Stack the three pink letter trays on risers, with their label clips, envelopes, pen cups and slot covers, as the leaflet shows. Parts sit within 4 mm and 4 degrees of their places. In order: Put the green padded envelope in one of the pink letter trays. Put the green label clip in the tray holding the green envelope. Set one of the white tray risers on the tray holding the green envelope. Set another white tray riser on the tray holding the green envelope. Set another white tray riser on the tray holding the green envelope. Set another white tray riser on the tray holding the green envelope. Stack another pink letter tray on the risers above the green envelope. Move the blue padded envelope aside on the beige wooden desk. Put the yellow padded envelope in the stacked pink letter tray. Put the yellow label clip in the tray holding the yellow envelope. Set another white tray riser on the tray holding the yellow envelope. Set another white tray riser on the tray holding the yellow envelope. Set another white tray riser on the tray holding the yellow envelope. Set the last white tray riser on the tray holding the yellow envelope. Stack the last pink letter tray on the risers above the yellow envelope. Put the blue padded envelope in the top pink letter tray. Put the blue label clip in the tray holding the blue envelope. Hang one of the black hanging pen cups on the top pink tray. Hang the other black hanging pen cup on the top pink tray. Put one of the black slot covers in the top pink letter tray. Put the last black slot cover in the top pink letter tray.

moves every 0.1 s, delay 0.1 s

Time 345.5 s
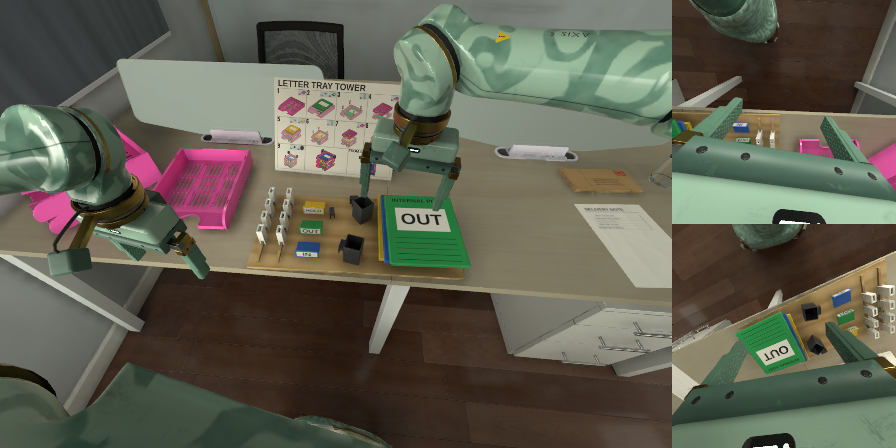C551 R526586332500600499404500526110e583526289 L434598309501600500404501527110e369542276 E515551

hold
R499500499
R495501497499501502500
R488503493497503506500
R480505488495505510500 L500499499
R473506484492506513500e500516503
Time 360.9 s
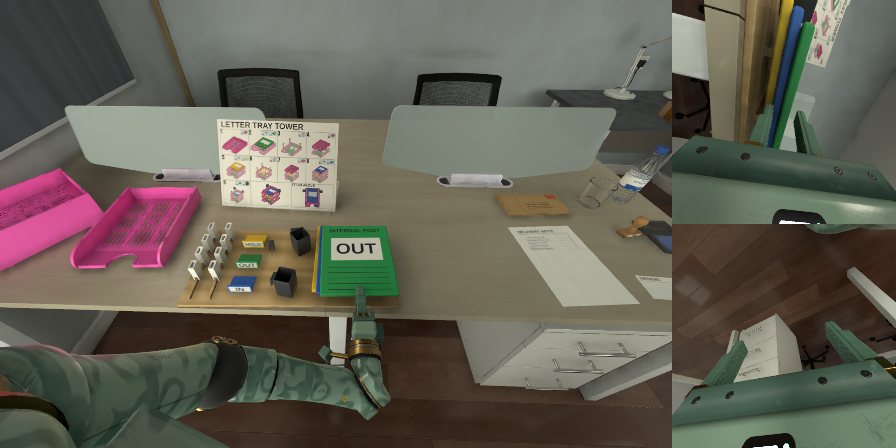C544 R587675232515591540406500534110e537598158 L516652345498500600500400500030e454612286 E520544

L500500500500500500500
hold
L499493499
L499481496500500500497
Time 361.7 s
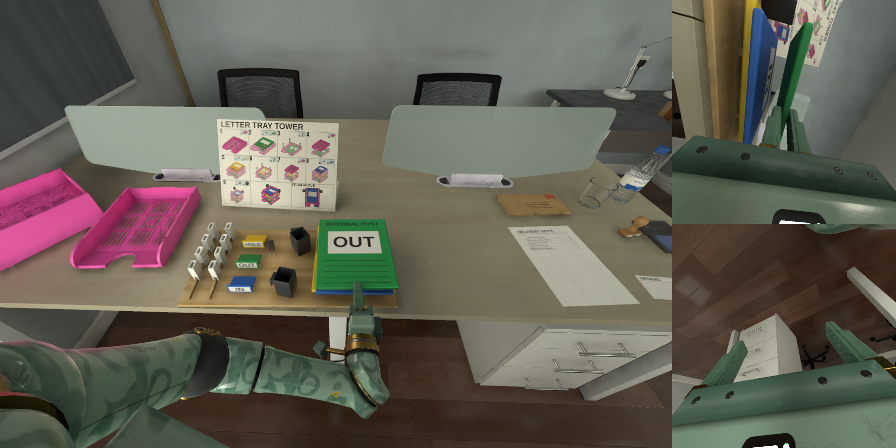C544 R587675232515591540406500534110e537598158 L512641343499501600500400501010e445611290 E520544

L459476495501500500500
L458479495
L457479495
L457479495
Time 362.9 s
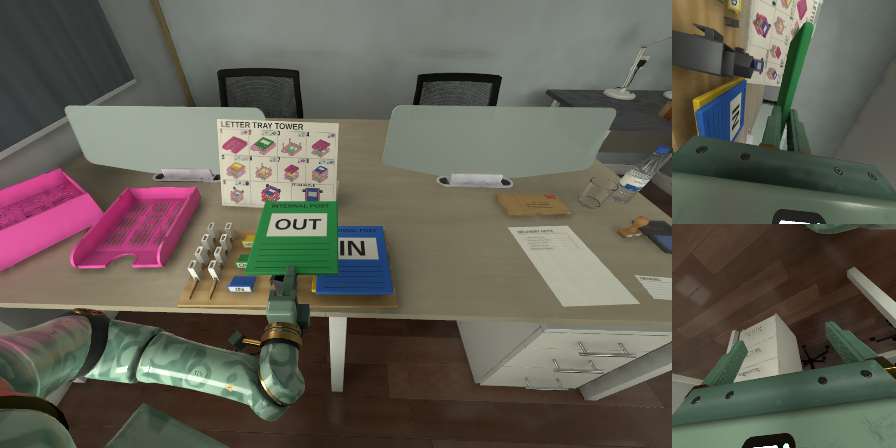C544 R587675232515591540406500534110e537598158 L477622339499501600500400501010e407600291 E520544

B500505500
B501512500
L499500500 B502518500
B502523500
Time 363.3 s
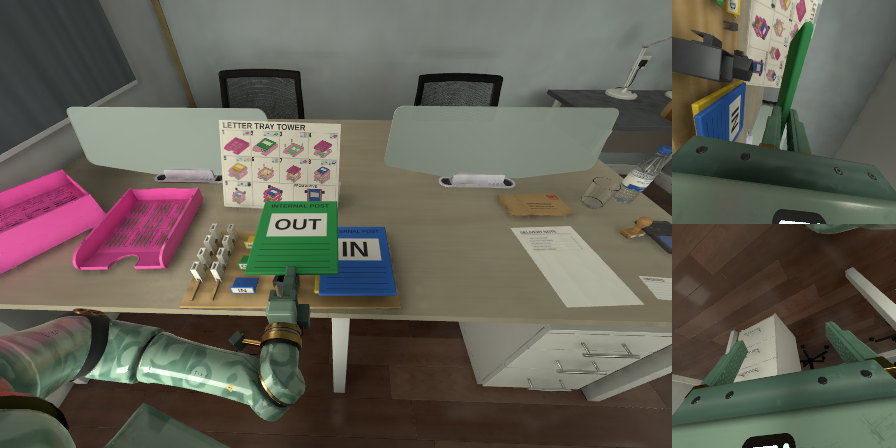C544 R587675232514590540406500534110e537598158 L477622339498500600500400500010e408600291 E520544

B502529500
B502534500
B503539500
B503543500
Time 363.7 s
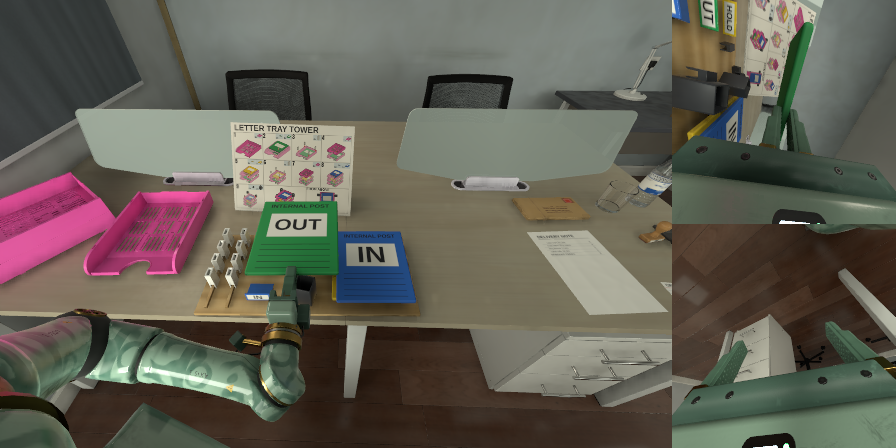C544 R587675232514590540406500534110e538598157 L477622339498501600500400501010e409600290 E520544

B503547500
B504549500
B504552500
B504555500
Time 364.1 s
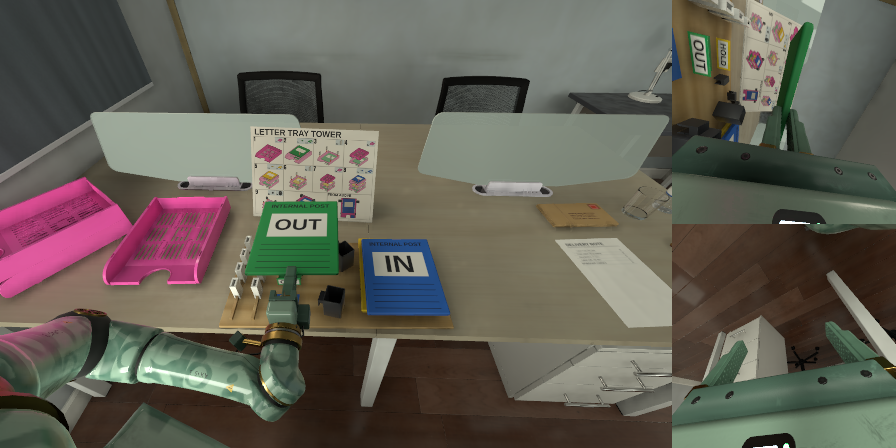C544 R587675232515590540406500534110e537598158 L477622339499501600500400501010e407600291 E520544

B504555500
B504557500
B504556500
B504556500
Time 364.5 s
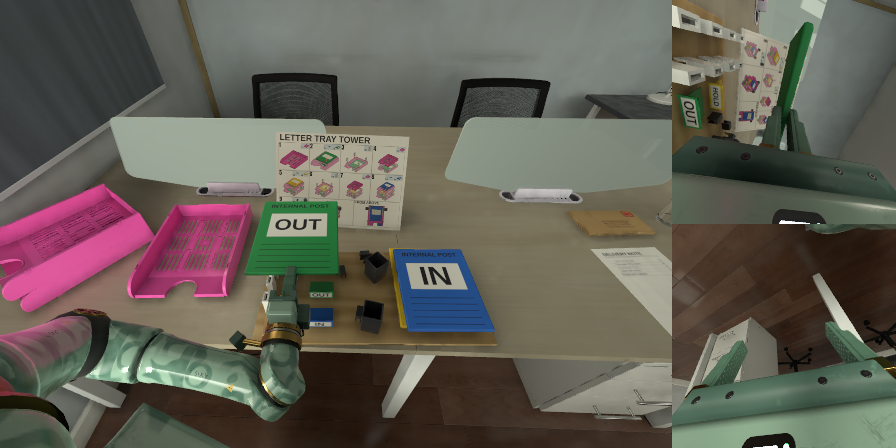C544 R587675232515590540406500534110e537598158 L477622339499501600500400501010e407600291 E520544

B504554500
B504552499
B504551499
B504548500
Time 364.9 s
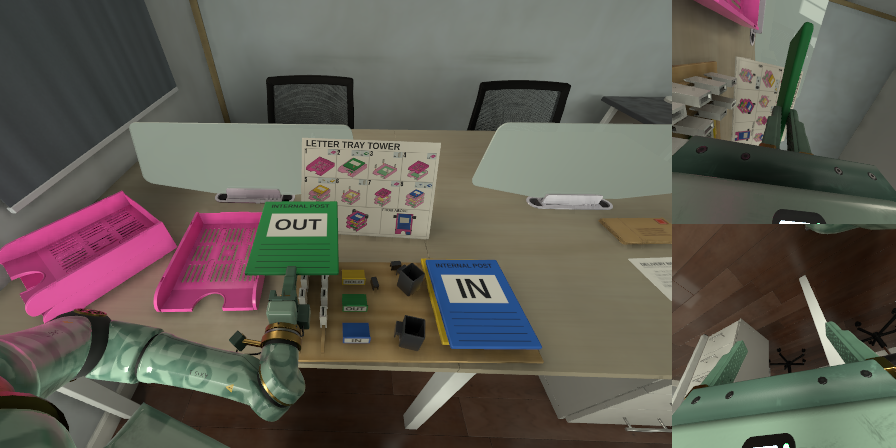C544 R587675232515590540406500534110e539598157 L477622339499501600500400501010e410600290 E520544

B503544500
B503539500
B503534500
B502530500
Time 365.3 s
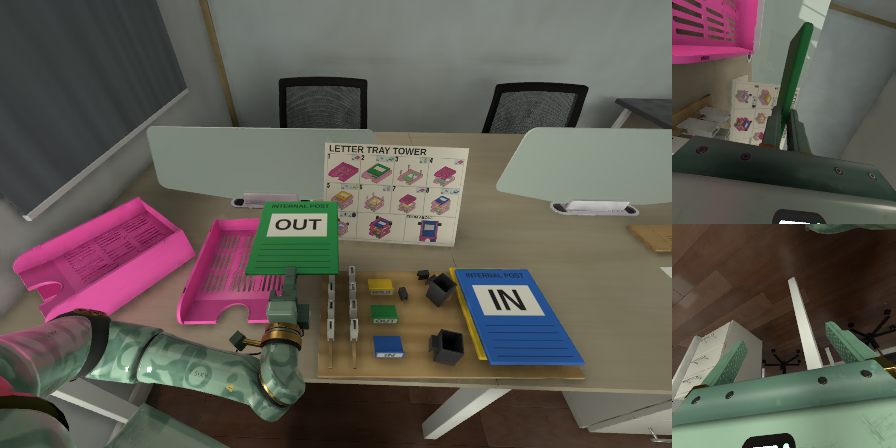C544 R587675232515590540406500534110e539598157 L477622339499501600500400501010e409600290 E520544

B501524500
B501519500
B501513500
B501507500
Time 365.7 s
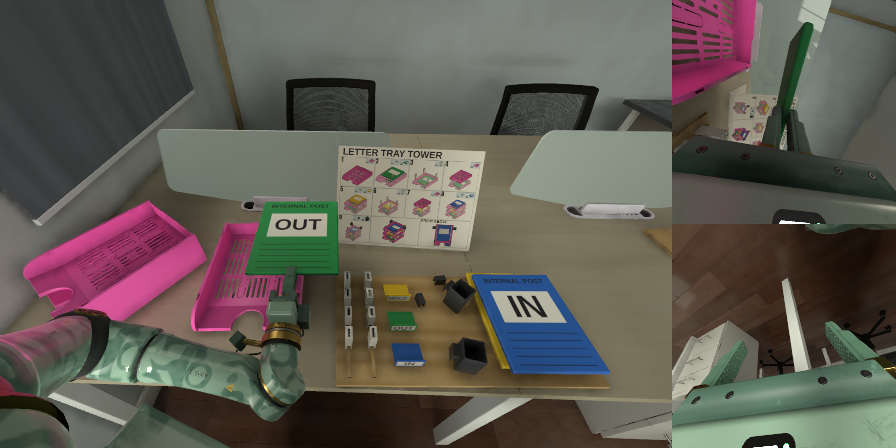C544 R587675232515590540406500534110e537598158 L477622339499501600500400501010e408600291 E520544

hold
hold
hold
hold
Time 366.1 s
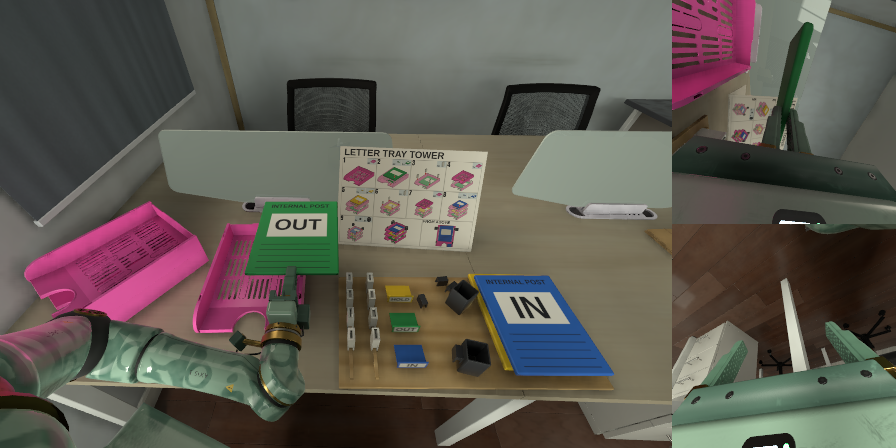C544 R587675232515591540406500534110e537598158 L477622339499501600500400501010e407600291 E520544

hold
L488500503497500500500
L475501506493500500500
L464504508491499500500
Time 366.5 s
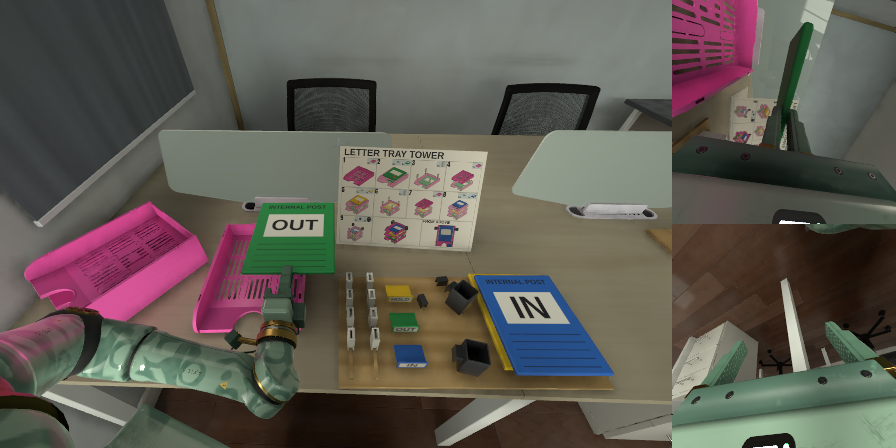C544 R587675232514591540406500534110e536598158 L473622340499504600500400504010e405599291 E520544

L458506510490499500500
L456506510489499499500e466463501
L458507509489499499500
L466510508491499500500
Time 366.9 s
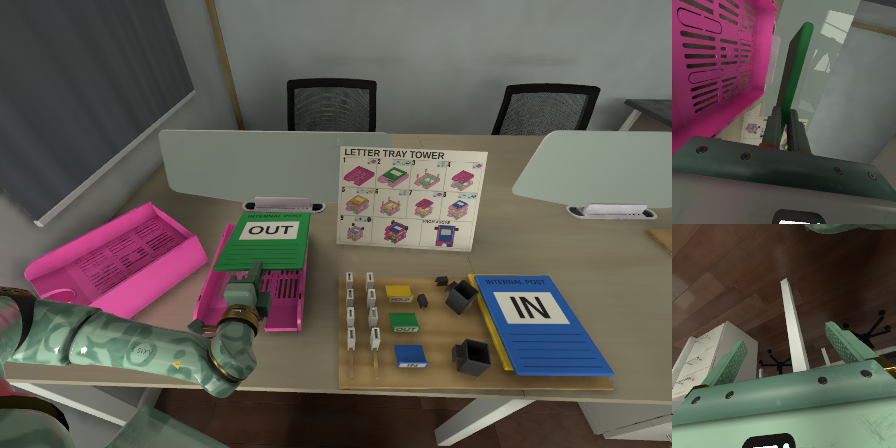C544 R587675232515590540406500534110e537598158 L458625344498519598499402519010e391586291 E520544

L476512505494499500500
L488507503
L496502501
hold
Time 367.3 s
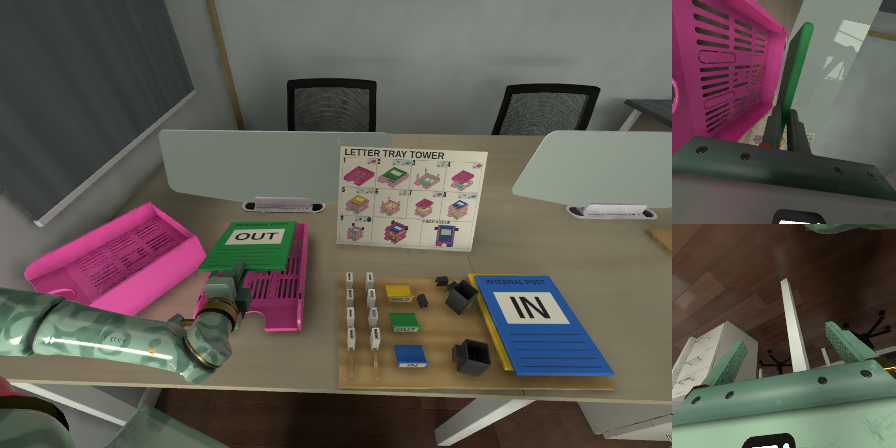C544 R587675232515590540406500534110e537598158 L447629347497529596499404529010e384577290 E520544

hold
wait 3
L501499500
L501499500500500500500
hold
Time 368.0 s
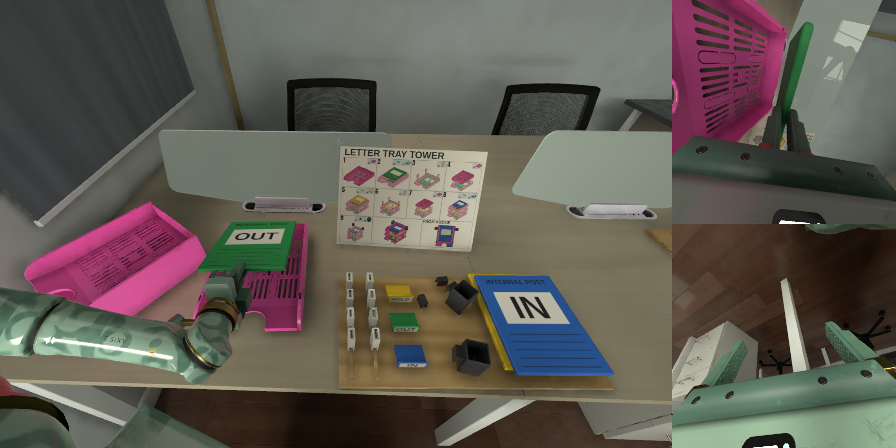C544 R587675232515591540406500534110e537598158 L447629347497529596499404528010e384577290 E520544

hold
L501513503
L501527507
L501531507
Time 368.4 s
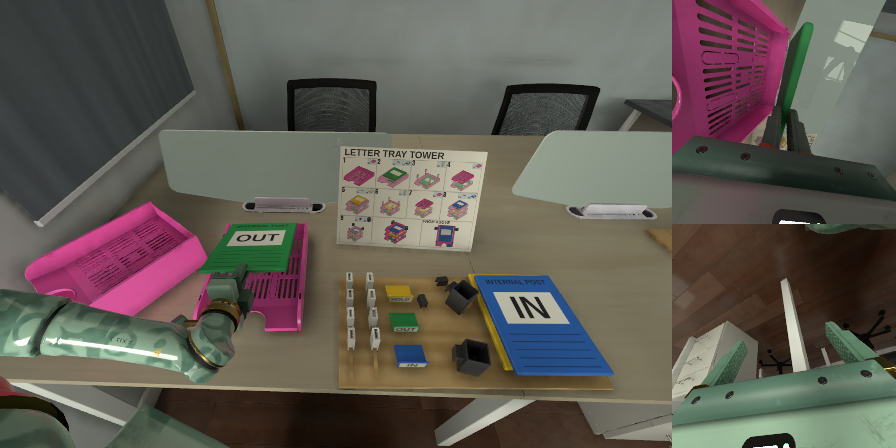C544 R587675232515590540406500534110e537598158 L447633348497529596499404529010e385578290 E520544

L500528504
L500524501e510510503
L500520500e508508503
L500511500
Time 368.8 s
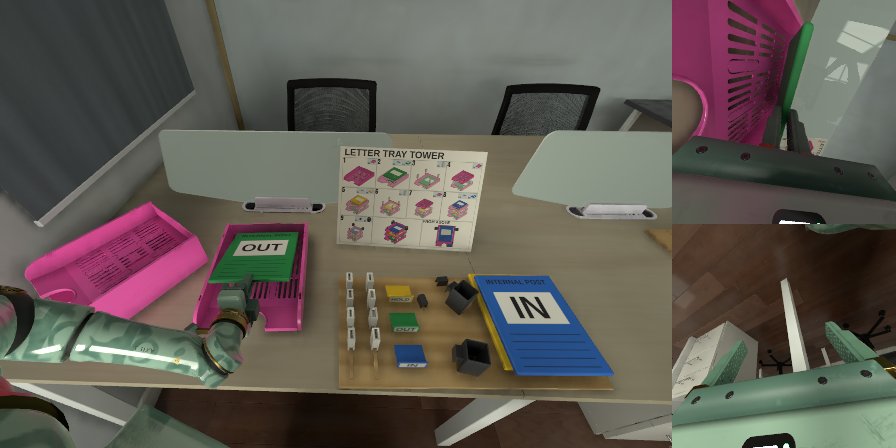C544 R587675232515591540406500534110e537598158 L447644350497528596499404528010e390585291 E520544

hold
hold
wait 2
L500500501499500500500
L500500502
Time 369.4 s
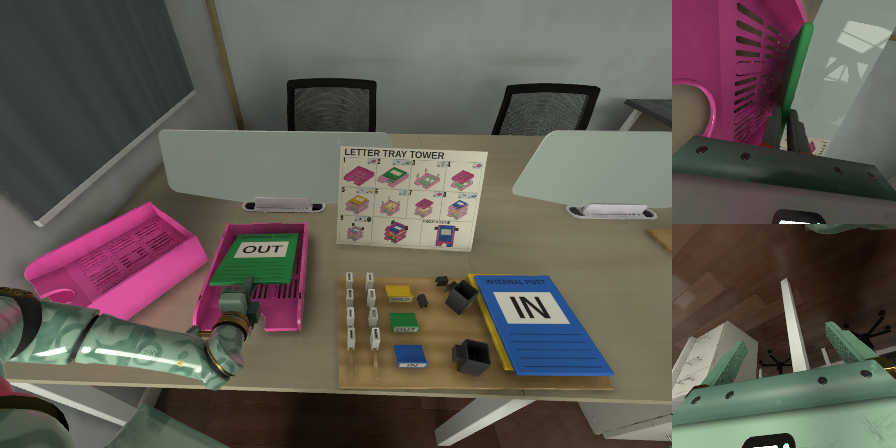C544 R587675232515591540406500534110e537598158 L447647350497528596499404528010e391586291 E520544

hold
hold
hold
L500500500500500500520
hold
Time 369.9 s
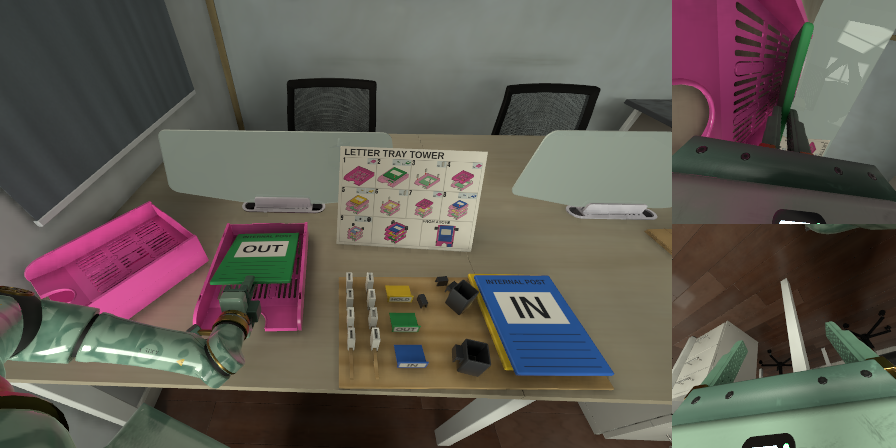C544 R587675232515590540406500534110e537598158 L447647350497529596499404528010e391586291 E520544

hold
hold
L500501500497500500500
L500505499492500500500
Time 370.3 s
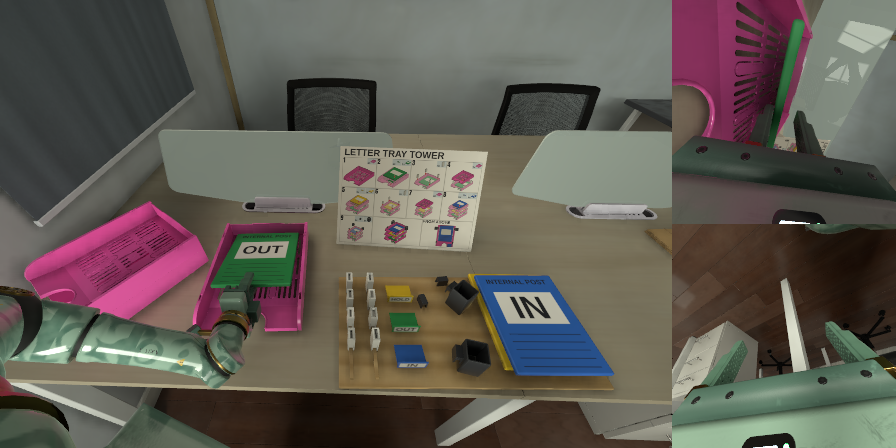C544 R587675232515590540406500534110e537598158 L447647350497529596499404529030e391586291 E520544

L500510498488500500500
L500517498486500500500
L500521497485500500500
L500521497486500500500
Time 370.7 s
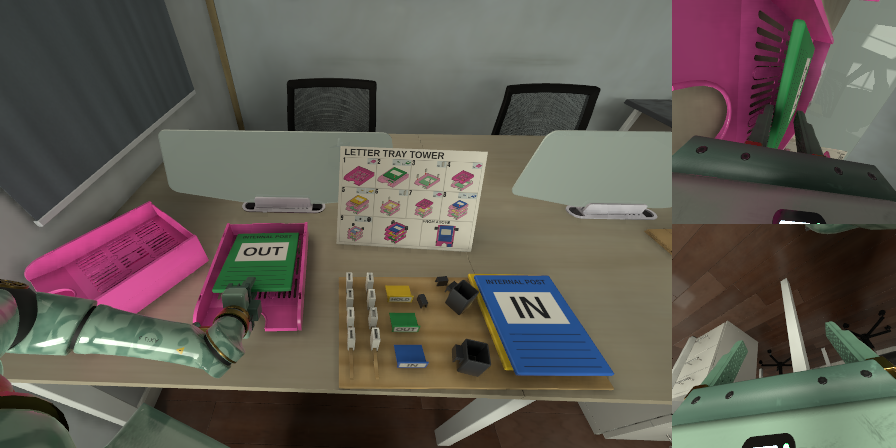C544 R587675232515590540406500534110e537598158 L447652350497544590499410544030e390584292 E520544

L500515494489500500500
L501507489
L501494485498500500500
L501481482
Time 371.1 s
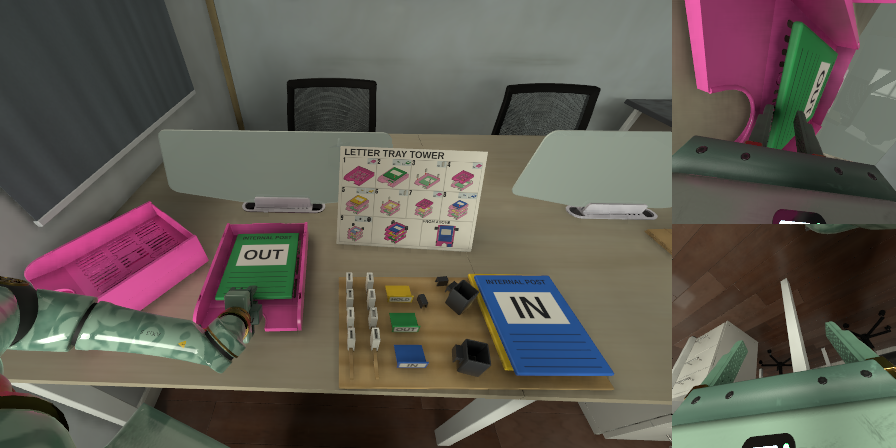C544 R587675232515591540406500534110e537598158 L448658346497557582499418557030e390583293 E520544

L508474482498500500500
L522473485494500500500e502497505
L534476488491500500500e512504512
L544481491488500500500
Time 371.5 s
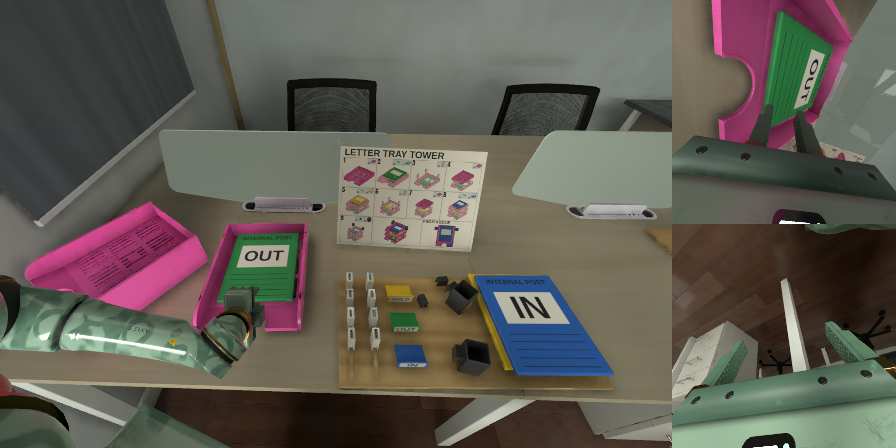C544 R587675232515590540406500534110e537598158 L454647339498563578499422563030e388581293 E520544

L550485493486500500500
L551487493485501500500
L551491492485501500500
L553496492485500500500e548518517
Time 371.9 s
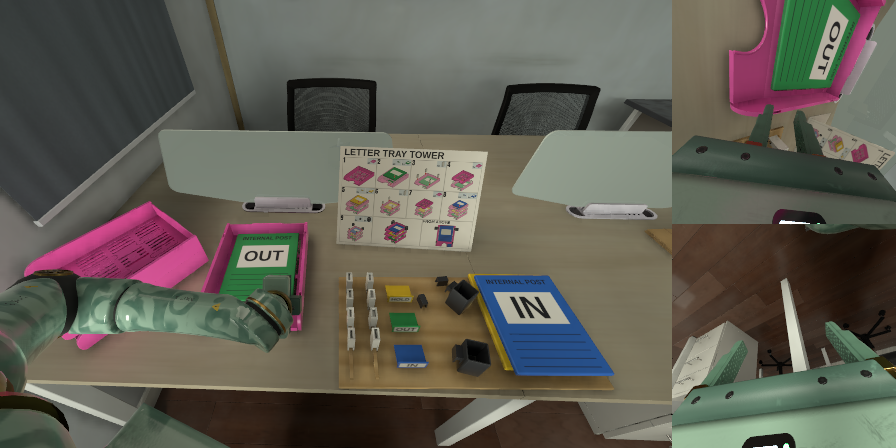C544 R587675232515591540406500534110e537598158 L475641335498578563500437578030e401588299 E520544

L553499492485500500500e551514516
L553500492484500500500e552511514
L552501491484500499500
L552501491485500499500
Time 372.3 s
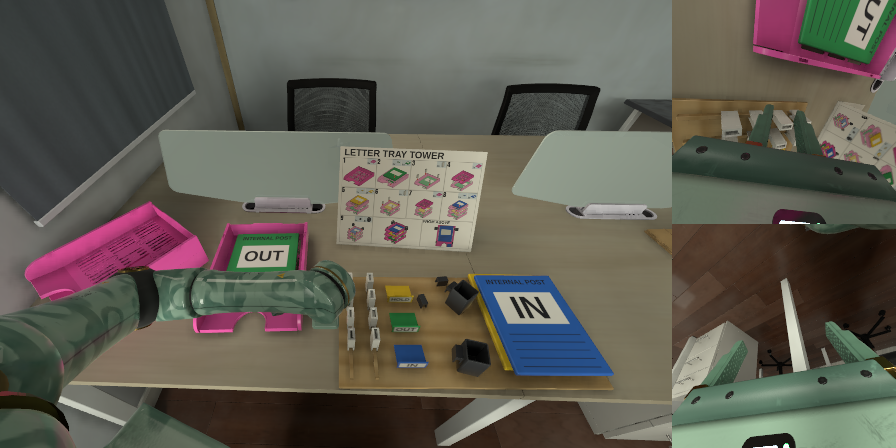C544 R587675232515590540406500534110e537598158 L499641332498590543500457590030e423595306 E520544

L552502491485501500500
L553502492485501500500
L553505492485500499500
L552509492485500499500
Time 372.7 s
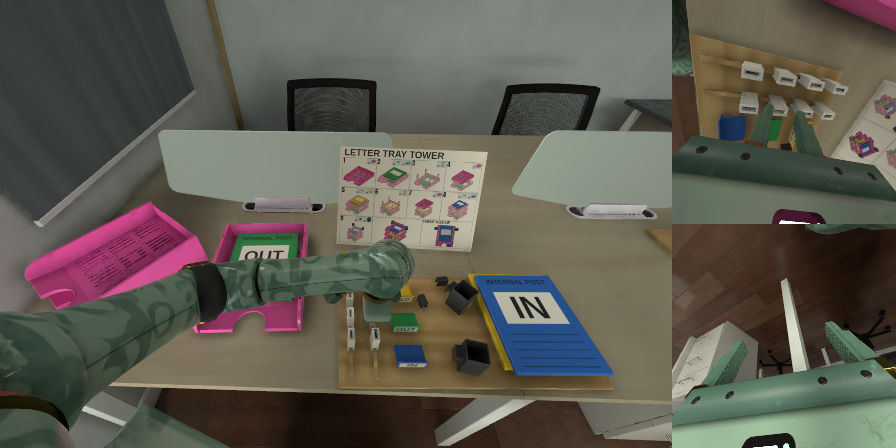C544 R587675232515591540406500534110e537598158 L522642328499598520501480598030e447596309 E520544

L546510493487500499500
L539510494489500499500
L525507497493501499500
L511504499
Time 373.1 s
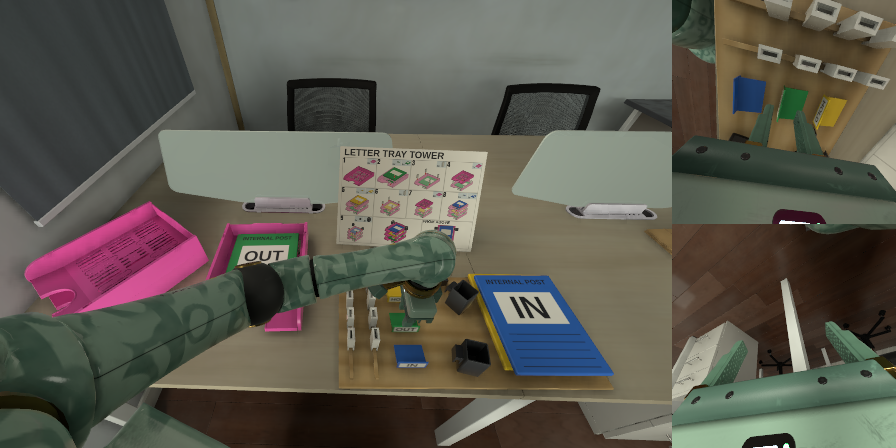C544 R587675232515591540406500534110e536598158 L539645325499600502501498600030e468592307 E520544

hold
hold
hold
hold
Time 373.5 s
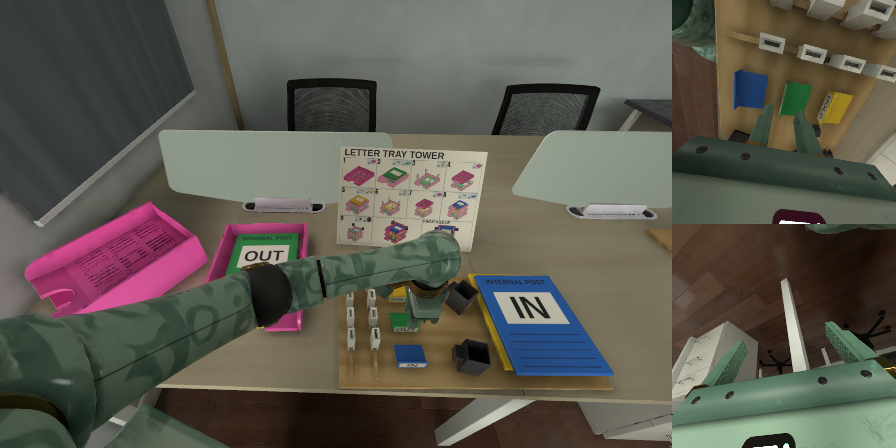C544 R587675232515591540406500534110e537598158 L542646324499600500502500600030e472592306 E520544

hold
hold
L499500501
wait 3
L500508499
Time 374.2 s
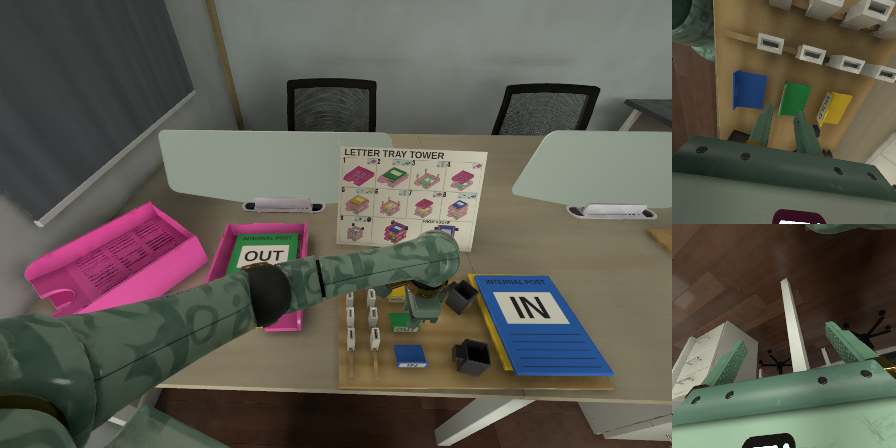C544 R587675232515591540406500534110e537598158 L542647324499600500502500600030e471592306 E520544

L501517499500500499500
L501521499
L500522499
L500519500
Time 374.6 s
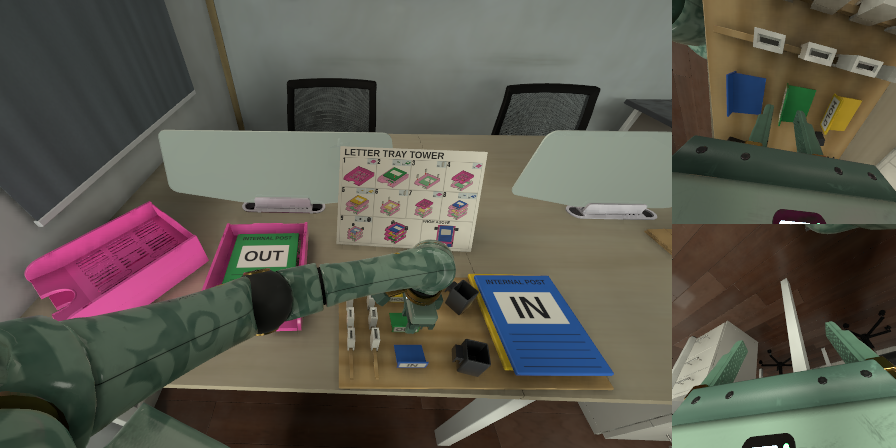C544 R587675232515591540406500534110e537598158 L542654324500600500502500600030e472593304 E520544

L500515500
L500508500
hold
hold
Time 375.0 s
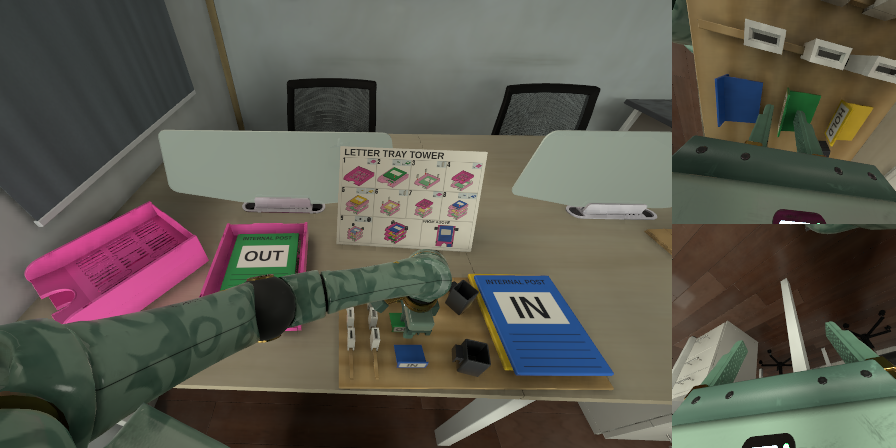C544 R587675232515591540406500534110e537598158 L542659324500600500502500600030e473594302 E520544

hold
hold
L500499500500500500470
hold
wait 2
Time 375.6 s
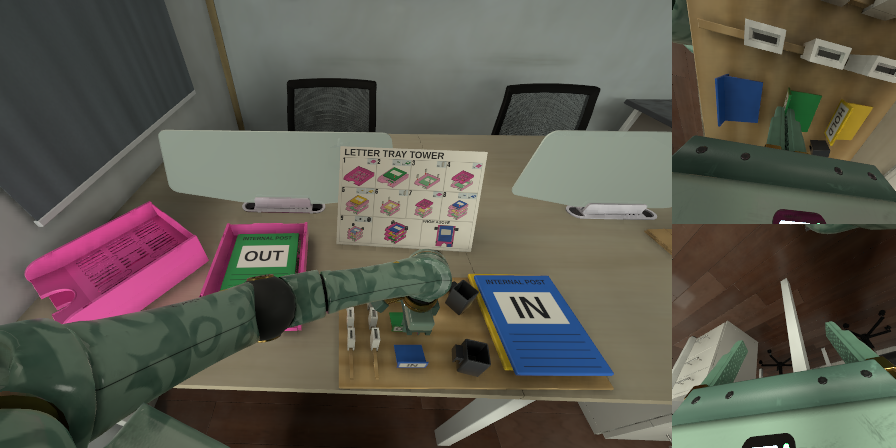C544 R587675232515591540406500534110e537598158 L542659324500600500502500600002e473594302 E520544

L499492499
L499479499
L495467500
L488458499
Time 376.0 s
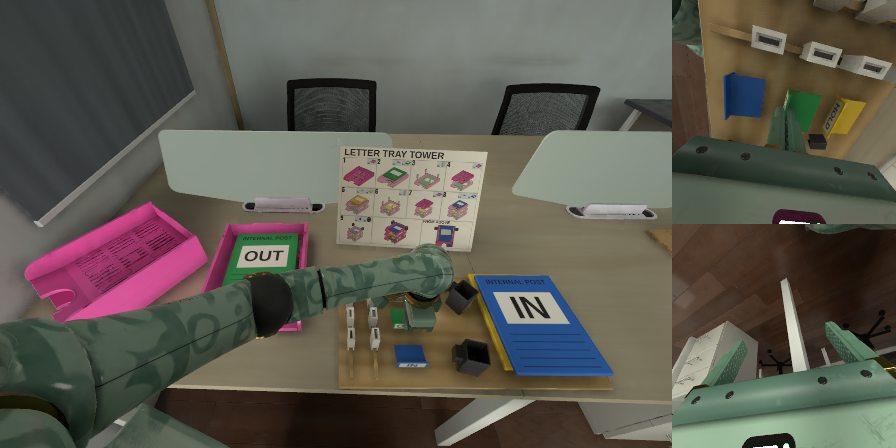C544 R587675232515591540406500534110e537598158 L542653324500600500502500600001e472594303 E520544

L478461499499499500500
L465472499
L455484499499499501500
L450494499
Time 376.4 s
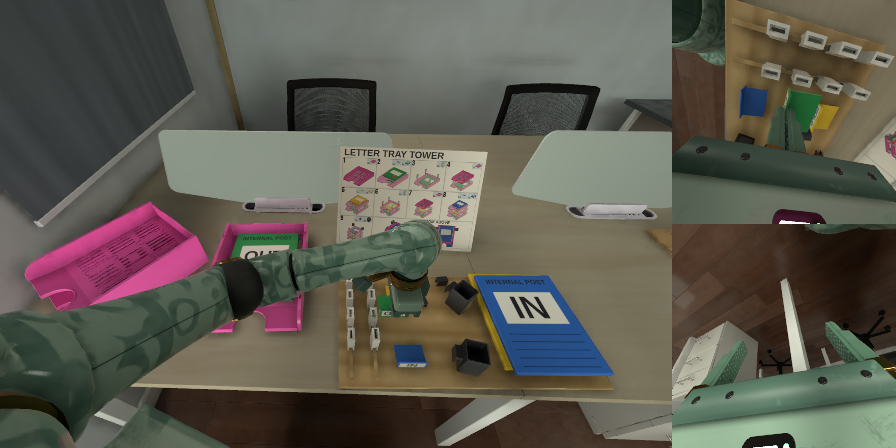C544 R587675232514590540406500534110e537598158 L530639324501600500501500600001e461593309 E520544

L448498500
L447500499500499501500
L448501499e451501496
L448502499499499501500e451500493
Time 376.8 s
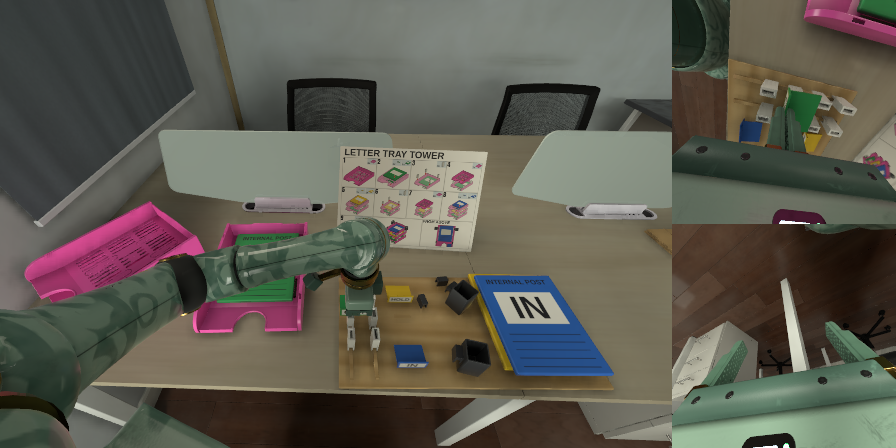C544 R587675232514590540406500534110e537598158 L508638324501600501499499600001e439593311 E520544

L449502499e452496491
L448502500499499501500e452494487
L449503500
L449504500500499500500
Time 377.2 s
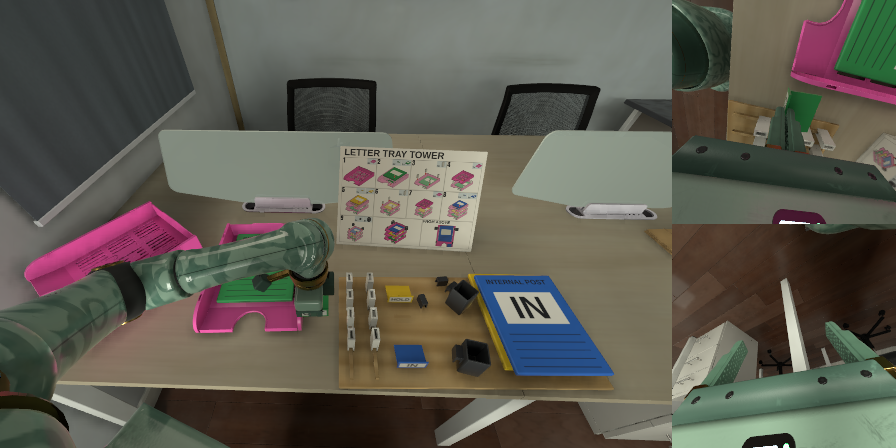C544 R587675232514591540406500534110e537598158 L489639324501600500498500600001e418592307 E520544

L455507500
L466513500
L480513500
L492506500
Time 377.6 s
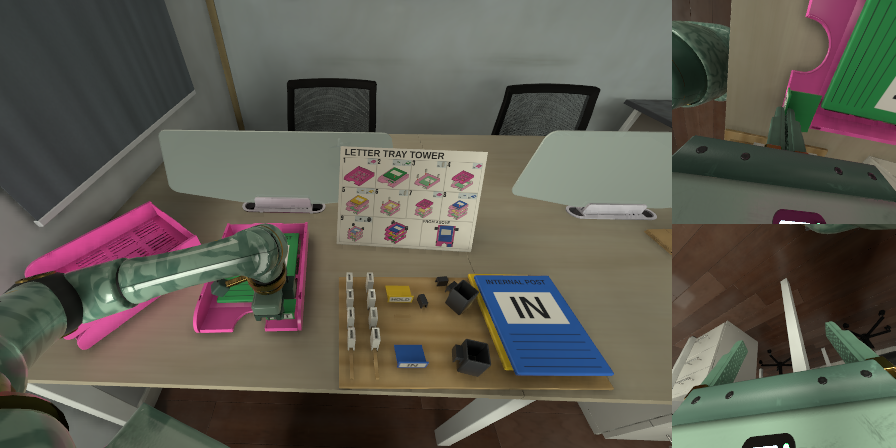C544 R587675232515590540406500534110e537598158 L469643324501600500497500600001e400588299 E520544

hold
L500500500
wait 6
L501499499
hold
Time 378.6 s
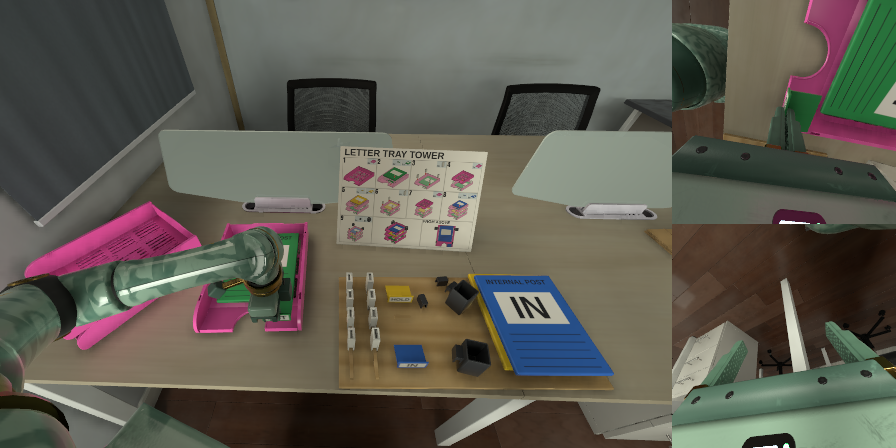C544 R587675232515591540406500534110e537598158 L468644324500600500497500600001e399588298 E520544

hold
hold
L500511499500500501500
L501523499
L501529500501500501500
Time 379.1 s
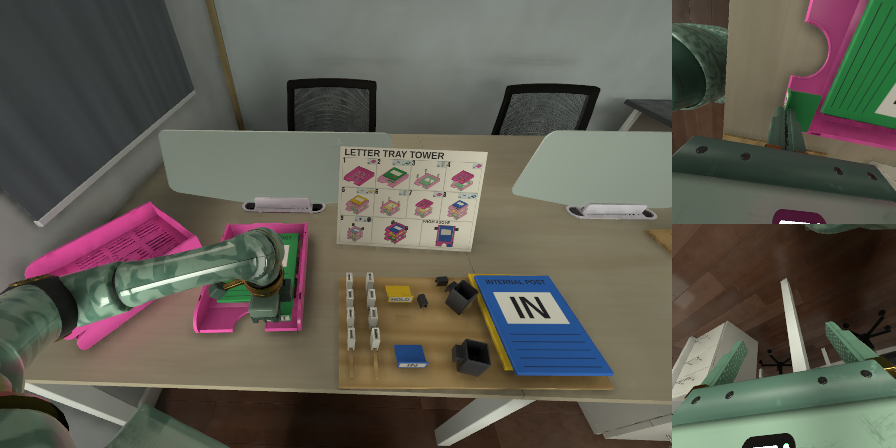C544 R587675232515590540406500534110e537598158 L468646324500600500497500600001e400589297 E520544

L500529501
L499524501
L499516502
L500508502e502506496
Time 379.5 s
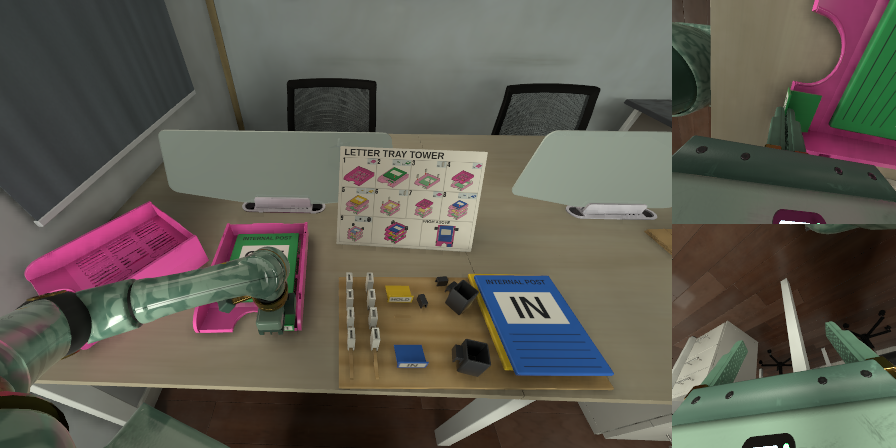C544 R587675232515591540406500534110e537598158 L468657324499600500497500600001e402594294 E520544

hold
hold
hold
hold
L500500500500500500534
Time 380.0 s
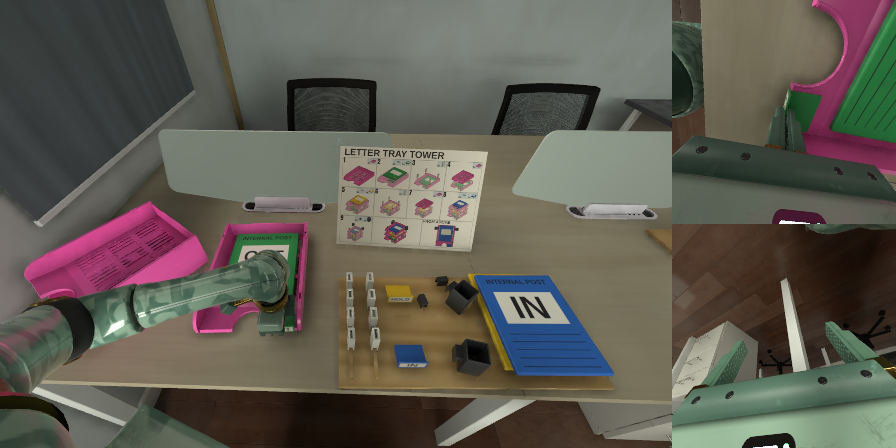C544 R587675232515591540406500534110e537598158 L468660325499600501497499600001e403595293 E520544

hold
hold
hold
L501491499500499500500
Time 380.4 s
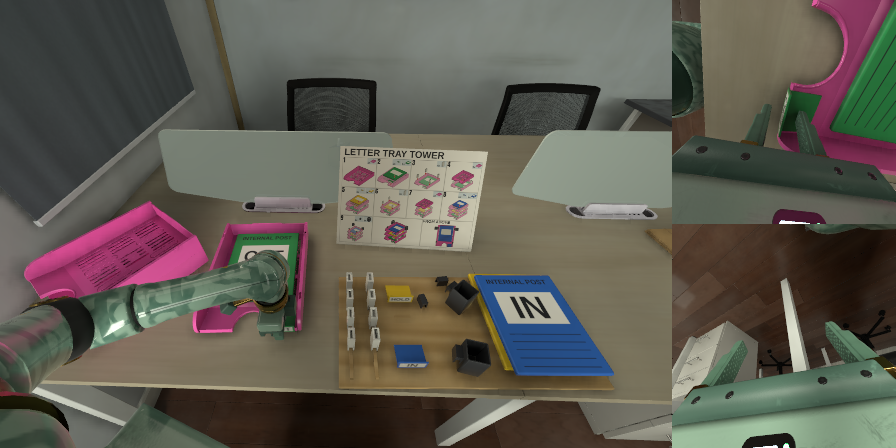C544 R587675232515591540406500534110e537598158 L468660325499600501497499600035e402595293 E520544

L503477499500497499500
L508470499502492498500
L514473498503487497500
L517480497503483496500
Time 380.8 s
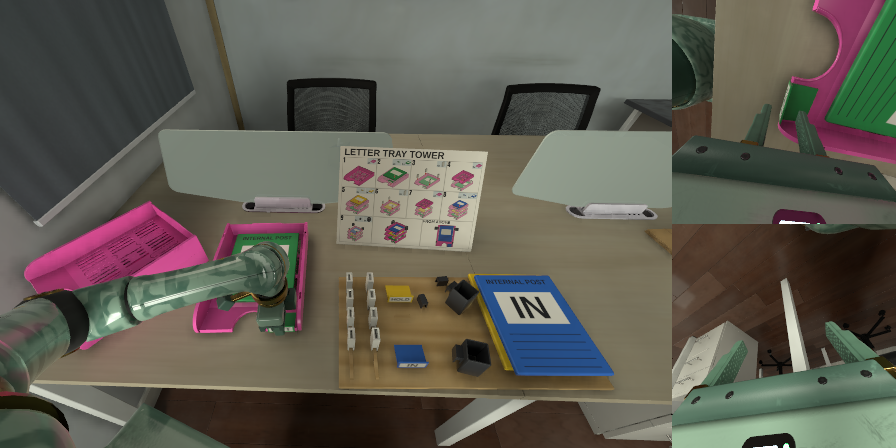C544 R587675232515590540406500534110e537598158 L469654325500600501493499600035e402593295 E520544

L519487497504482496500
L519494496504482496500
L518496497504482496500
L518497497504483496500
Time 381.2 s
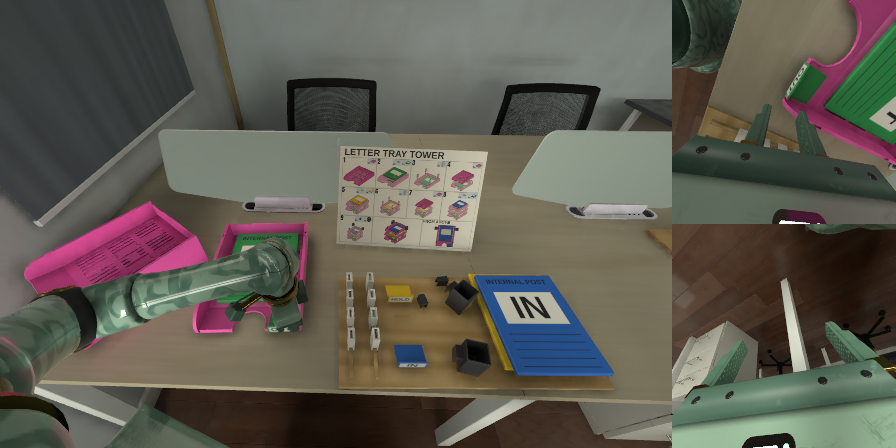C544 R587675232515591540406500534110e537598158 L477646323505599509465493593035e405594296 E520544

L518498497504483495500
L518498497504482495500
L517498497504482496500e516513494
L517498497504482496500
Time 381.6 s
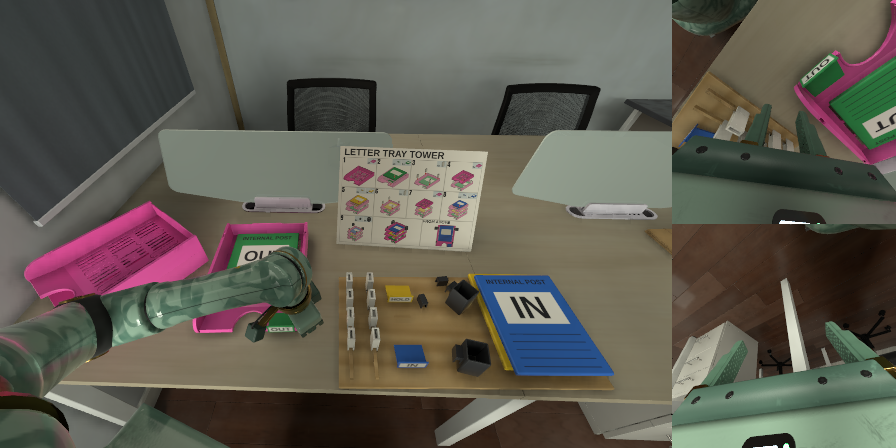C544 R587675232515591540406500534110e537598158 L485645322508598517440491580035e410598296 E520544

L518498497504482496500
L517498497504483496500
L517498498504483496500
L517498497504482496500
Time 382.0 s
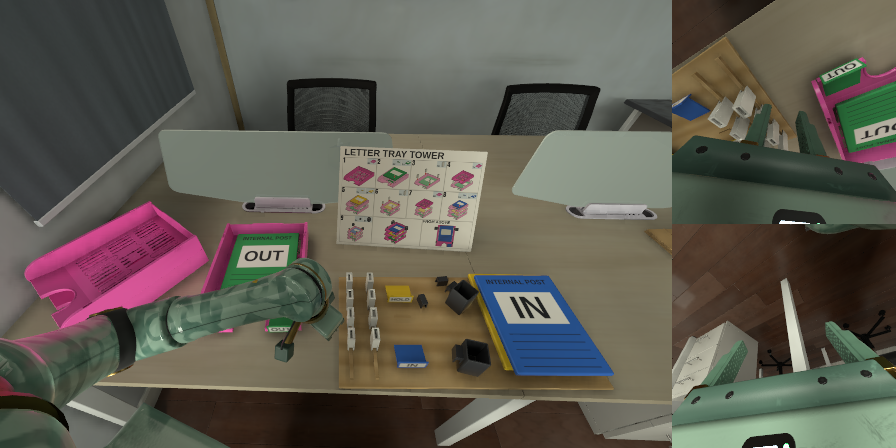C544 R587675232515591540406500534110e537598158 L493644321508597525421491560035e418604293 E520544

L517498497505482495500
L517498497505483495500
L517498497504483496500
L517499497504482496500
